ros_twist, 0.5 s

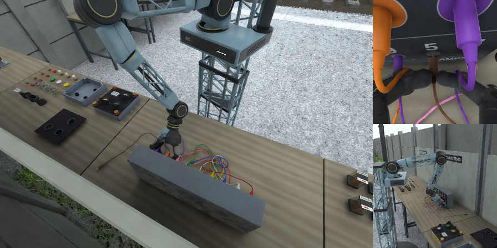R 593 173 65, 59 22 -78, 22 -97 -10, 5, tips 0 -17 159, 30 95 176, 0 12 162, -30 95 176. Camera 781 546 855, -43 -46 -78, -70 71 -3

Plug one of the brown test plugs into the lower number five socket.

twist: {linear: {x: 0.007, y: 0.001, z: 0.001}, angular: {x: 0.00, y: 0.00, z: -0.01}}
gripper: {position: 0.000}
thumb: {thumb_x: 0.000, thumb_y: -0.042, thumb_z: 0.024}
index: {index_x: 0.000, index_y: 0.047, index_z: -0.027}
middle: {middle_x: 0.000, middle_y: 0.066, middle_z: 0.040}
ring: {ring_x: 0.000, ring_y: 0.060, ring_z: -0.037}
